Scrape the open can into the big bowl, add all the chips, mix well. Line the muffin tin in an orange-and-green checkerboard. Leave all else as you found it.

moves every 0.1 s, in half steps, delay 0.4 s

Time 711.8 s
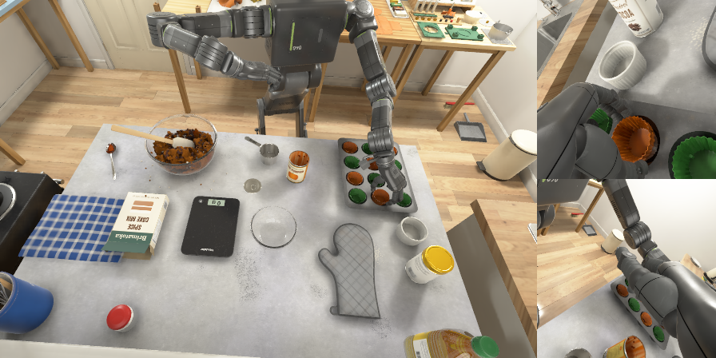C555 R500640439524597509590474534000t564596580i523581605m505584611r487578606l468568591e419613480 L613703379500600500433500574054t515488625i524419626m507419625r490460564l479460558e618659474

L503472503e510486495
L507454507r500499499l500499499
L515442514
L538454536
L568478559t501494500r500499499l500500499
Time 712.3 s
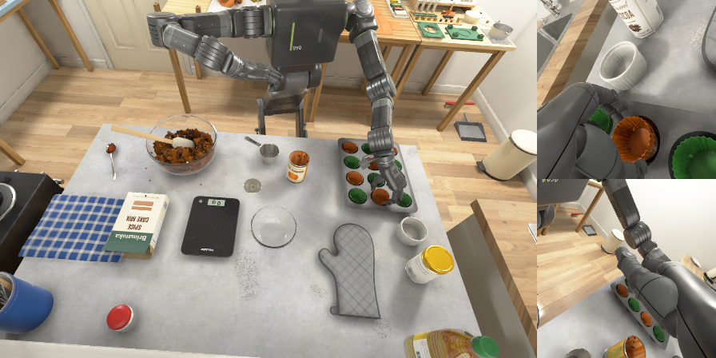C555 R500640439524597509590474534000t564596580i523581605m505584611r487578606l468568591e419613480 L613701379500600500433500574053t515488624i524420626m507419626r490460561l479461555e619658474

L589496575
L589500575
L573514563
L548532542
L523548522e519518529
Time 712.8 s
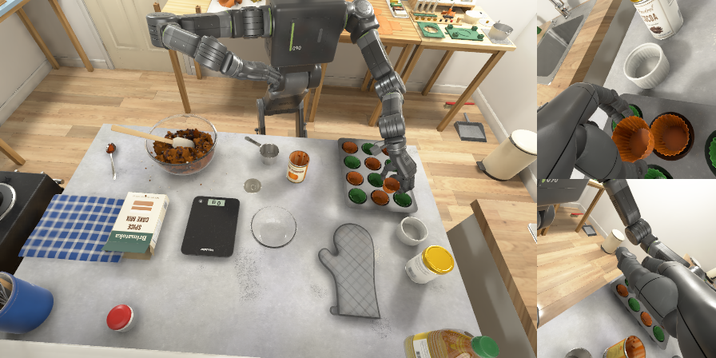C555 R500640439524597509590474534000t564596580i523581605m505584611r487578606l468568591e419613480 L624693388500600500433500574053t515488624i524419626m507419626r490459559l478460553e633661481

L509552508
L500538503
hold
hold
hold
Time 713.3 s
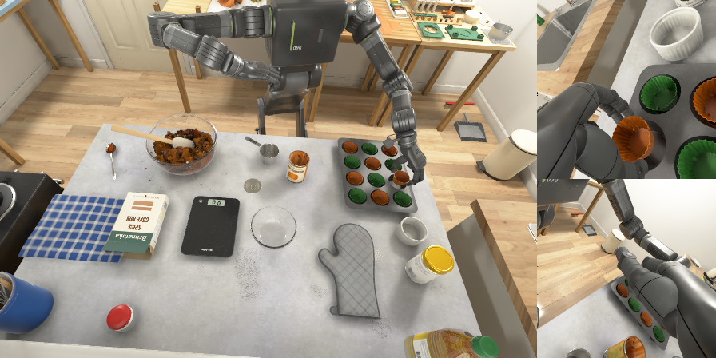C555 R500640439524597509590474534000t564596580i523581605m505584611r487578606l468568591e419613480 L635701397500600500433500574053t515487624i524419626m507419626r490459559l478460553e642666491

Lt500496500m500503499
Lt500498500i500501500m500501500
Lt500501500i500499500m500499500
Lt500501500i500498500m500498500
Lt500502500i500498500m500498500
Lt500502500i500497500m500497500
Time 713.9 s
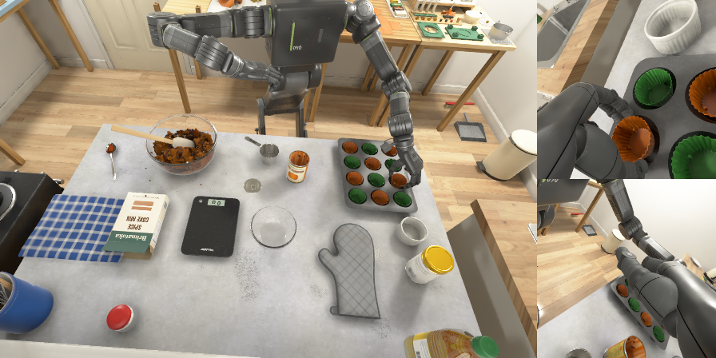C555 R500640439524597509590474534000t564596580i523581605m505584611r487578606l468568591e419613480 L635703398500600500433500574053t515488624i524420626m507419625r490459559l478460553e642667491

Lt500505500i500495500m500495500r500500501l500500501
Lt500505500i500494500m500494500r500501503l501501502
Lt500504500r500501505l501502503
Lr500501505l501502503
Lr500500502l500500502
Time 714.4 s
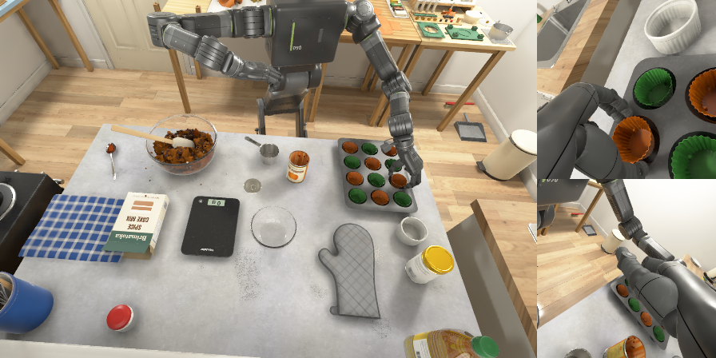C555 R500640439524597509590474534000t564596580i523581605m505584611r487578606l468568591e419613480 L635703397500600500433500574059t515490624i524416626m507416626r490459559l478460553e642667491

Lr500500502l500500502
hold
Ll500500502
hold
hold
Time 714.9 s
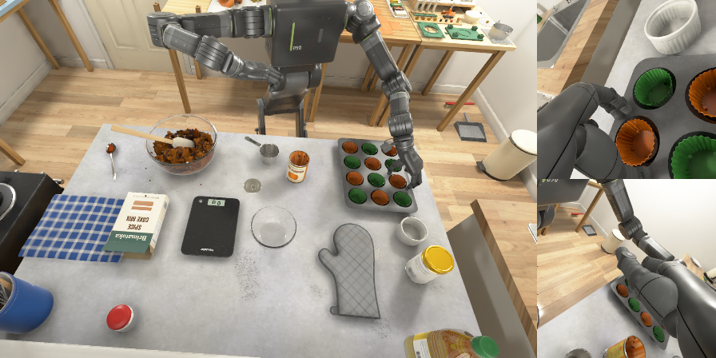C555 R500640439524597509590474534000t564596580i523581605m505584611r487578606l468568591e419613480 L635703397500600500433500574069t515495624i524411626m507411626r491460565l479462558e642667491

hold
L501474501
L500446503
L496410507499500504500
L486392515497500509500
L471386525496500516500
L456394541495500523500e514478497
L447410560495500520500e516486504
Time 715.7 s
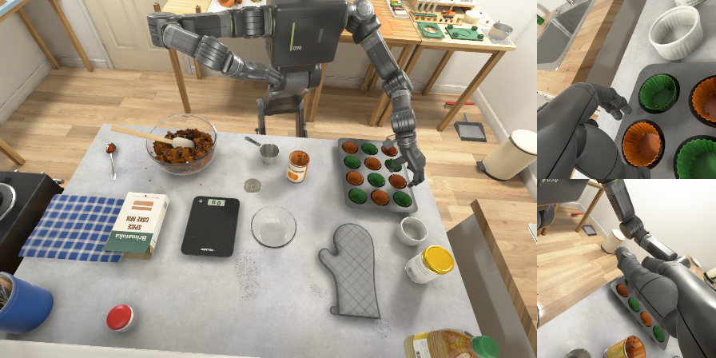C555 R500640439524597509590474534000t564596580i523581605m505584611r487578606l468568591e419613480 L634694398499600500433500574069t515495624i524411626m507411626r491460566l479461559e643664490

L446424575496500513500
L446444592500500503500
L448462605503500494500e524488515
L447474612504502487500e553448520
L448478616507502484500e574390518
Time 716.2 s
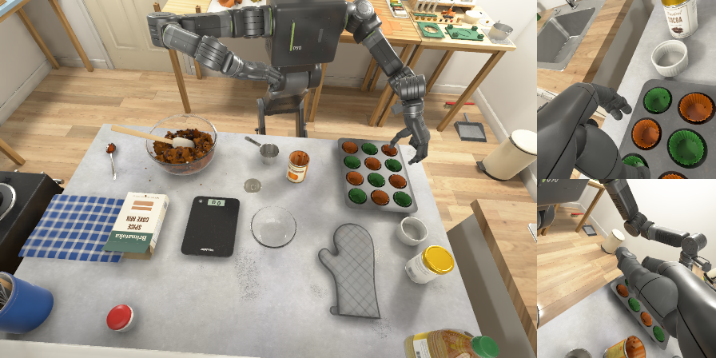C555 R500640439524597509590474534000t564596580i523581605m505584611r487578606l468568591e419613480 L623670408486599495433494574069t515495624i524411626m507411626r491460566l479461559e646660490

L451482616507500484500e567358511
L458486612508498486500e550352506
L474492577505500491500e524400504
Le509456503
L499500507503500500500
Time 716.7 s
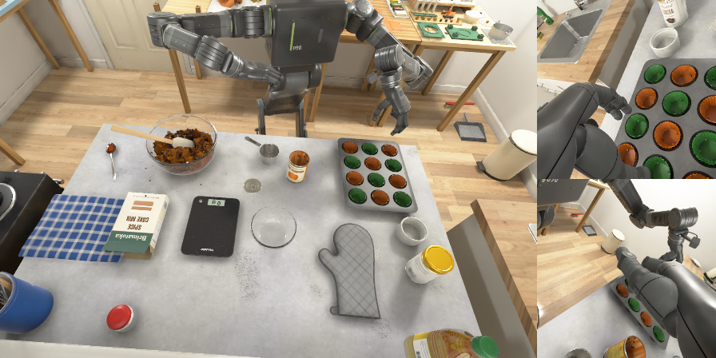C555 R500640439524597509590474534000t564596580i523581605m505584611r487578606l468568591e419613480 L611663435496600497434499575069t515495624i524411626m507411626r491460566l479461559e658644494

hold
hold
hold
hold
hold
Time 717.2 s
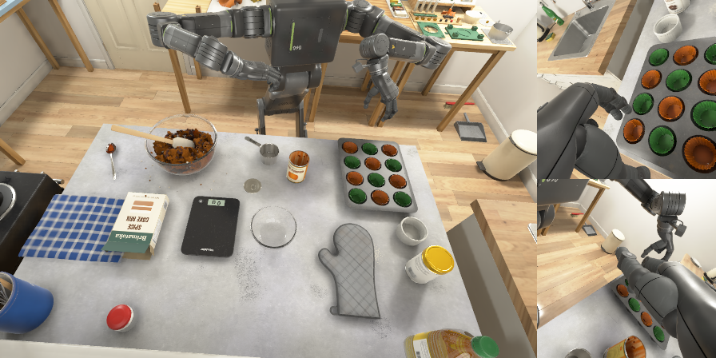C555 R500640439524597509590474534000t564596580i523581605m505584611r487578606l468568591e419613480 L607662444500600500433500575069t515495624i524411626m507411626r491460566l479461559e661631494

L500500503
hold
hold
hold
hold
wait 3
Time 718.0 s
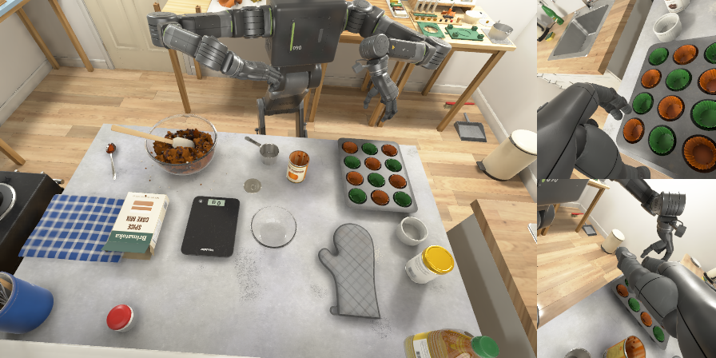C555 R500640439524597509590474534000t564596580i523581605m505584611r487578606l468568591e419613480 L607662444500600500433500575069t515495624i524411626m507411626r491460566l479461559e661631494

hold
hold
hold
hold
hold
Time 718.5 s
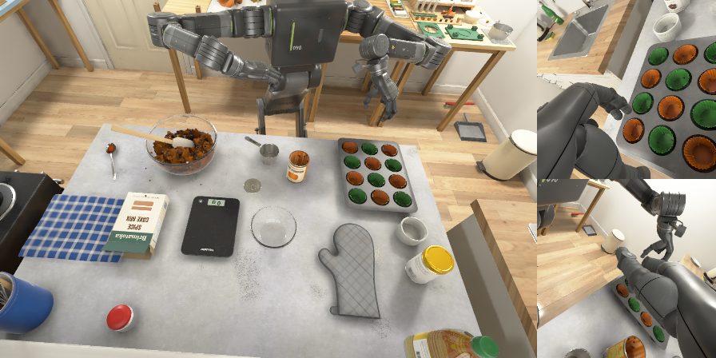C555 R500640439524597509590474534000t564596580i523581605m505584611r487578606l468568591e419613480 L607662444500600500433500575069t515495624i524411626m507411626r491460566l479461559e661631494

done
